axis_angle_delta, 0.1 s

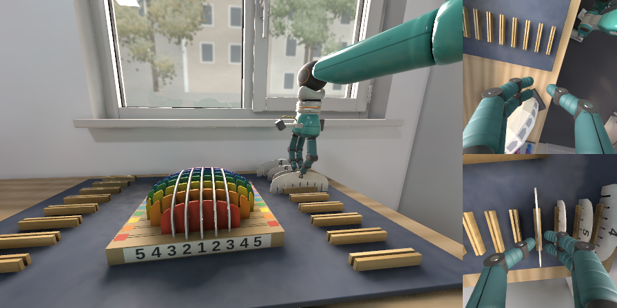R 671 -83 88, 6 3 -100, 95 30 6, 14, tips 0 -16 146, 12 15 147, -12 15 147. L 243 477 259, 5 2 -100, -90 -44 -6, 20, tips 0 19 145, 12 -18 147, -12 -18 147. Base. Head 12 12. Camera 189 19 219, 96 20 -21, 21 -98 0

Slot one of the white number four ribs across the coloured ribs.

right position: 0.0 0.0 -0.9; rotation: -0.98 -0.21 0.00 0.5; gripper: 0.6; thumb: 0.0 0.5 0.0; index: 0.0 -0.5 0.0; middle: 0.0 -0.5 0.0
left position: 0.0 0.0 0.0; gripper: 2.0; thumb: 0.0 0.0 0.0; index: 0.0 0.0 0.0; middle: 0.0 0.0 0.0
base: 0.0 0.0 0.0
